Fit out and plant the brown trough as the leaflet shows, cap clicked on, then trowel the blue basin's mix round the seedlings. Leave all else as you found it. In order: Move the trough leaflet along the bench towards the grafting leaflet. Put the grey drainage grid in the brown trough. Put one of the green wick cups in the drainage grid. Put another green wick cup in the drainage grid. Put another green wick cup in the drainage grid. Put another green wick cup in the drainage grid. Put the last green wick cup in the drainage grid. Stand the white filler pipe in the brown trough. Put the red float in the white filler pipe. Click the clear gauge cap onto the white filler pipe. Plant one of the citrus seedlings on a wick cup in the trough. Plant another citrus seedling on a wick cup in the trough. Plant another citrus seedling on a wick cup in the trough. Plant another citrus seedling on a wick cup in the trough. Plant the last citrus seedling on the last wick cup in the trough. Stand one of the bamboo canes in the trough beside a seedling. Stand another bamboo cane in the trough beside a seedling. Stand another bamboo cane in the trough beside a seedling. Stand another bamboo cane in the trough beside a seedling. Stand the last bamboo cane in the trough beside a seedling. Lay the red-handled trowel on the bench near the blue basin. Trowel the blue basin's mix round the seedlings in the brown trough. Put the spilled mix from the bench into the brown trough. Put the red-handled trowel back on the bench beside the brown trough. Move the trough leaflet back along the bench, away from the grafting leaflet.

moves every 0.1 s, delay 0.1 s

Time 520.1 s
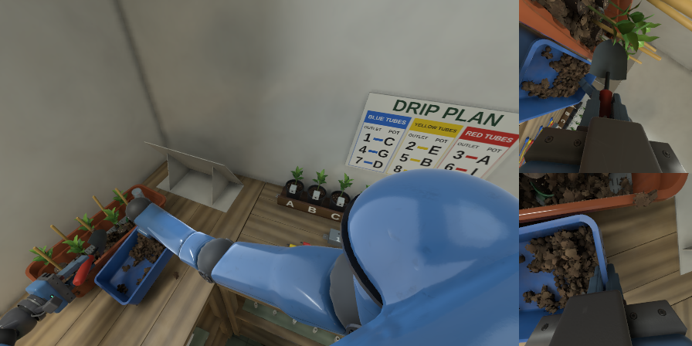C543 R404689372493596526547480586008e474622313 L367663332530523593476408530022e415645231

L501496491502512514500
L501497492502511514500
L500499493501511515500
L500500493501511515500
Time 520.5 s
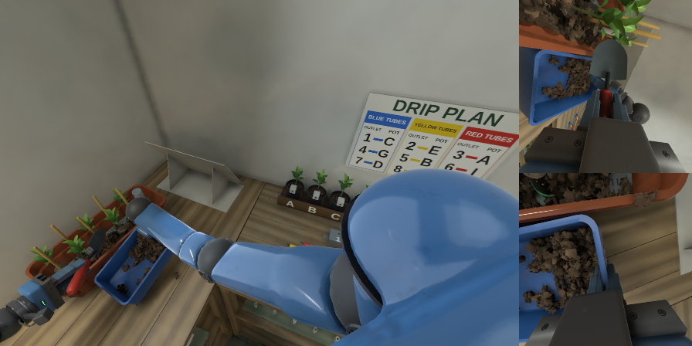C543 R404689372493596526547480586008e474622313 L368662328539528587502405530022e411643232

L500501492502511515500
L500501492502511514500
L500501493501511514500
L500503493501511515500
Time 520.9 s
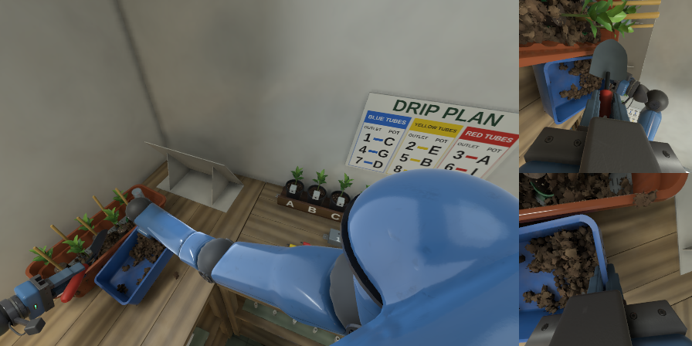C543 R404689372493596526547480586008e474622313 L367662325547536581529407525022e407641234

L500503493502511515500
L500503492502511514500
L500504492501511515500
L500504492501511515500
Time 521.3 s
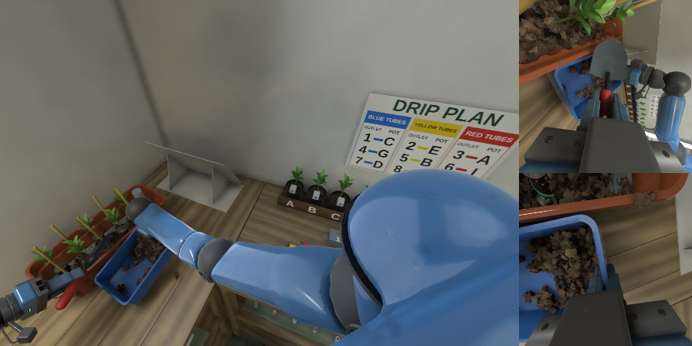C543 R404689372493596526547480586008e474622313 L367664322551546573553416516022e405639235

L500504492502511514500
L500504492502511514500
L499505492501511515500
L499506492501511515500
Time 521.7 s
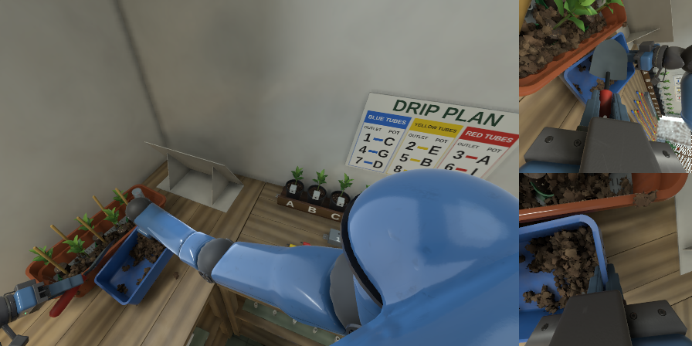C543 R404689372493596526547480586008e474622313 L366667318551556566572431503022e404638236

L499506492501511514500
L498508491501511515500
L497509491502511515500
L497511492502511514500
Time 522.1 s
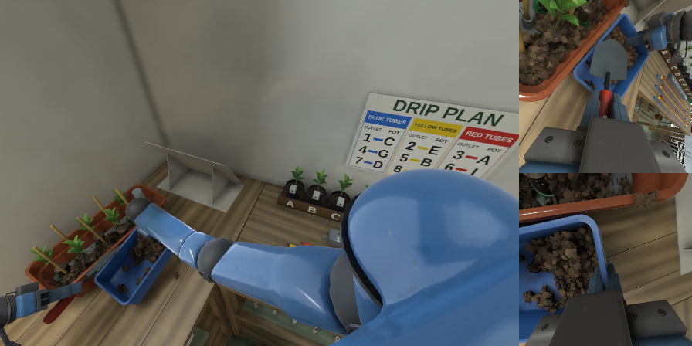C543 R404689372493596526547480586008e474622313 L365671315548566558585449488022e404638236

L496513492501511514500
L495515492501511515500
L496516493502511515500
L498517500502510514500
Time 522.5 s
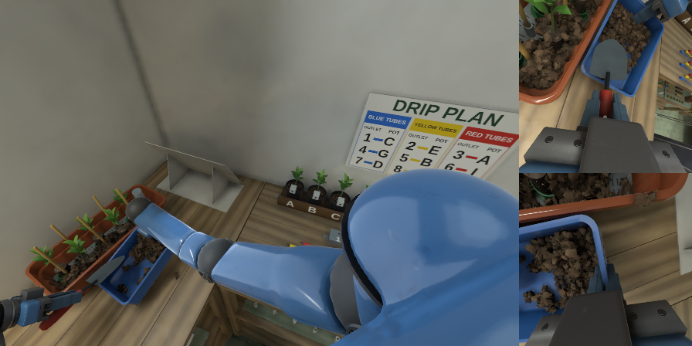C543 R404689372493596526547480586008e474622313 L363677312542575552591470471022e405638236

L501517508503510514500
L506514518504509513500
L511510527505508511500
L514507531507506508500
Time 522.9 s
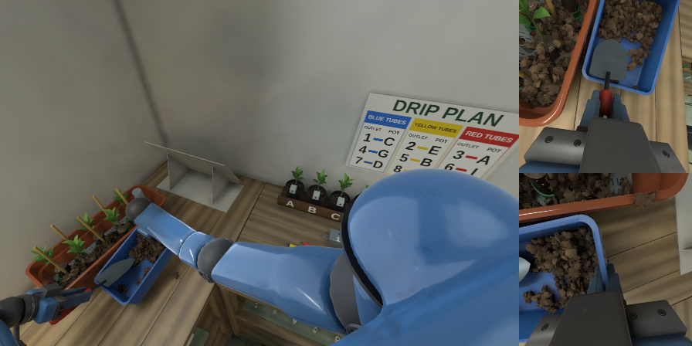C543 R404689372493596526547480586008e474622313 L365685317534580550589490456022e408639238

L515505532508504505500
L517504531509502500500
L517503531510500496500
L518502531509499495500
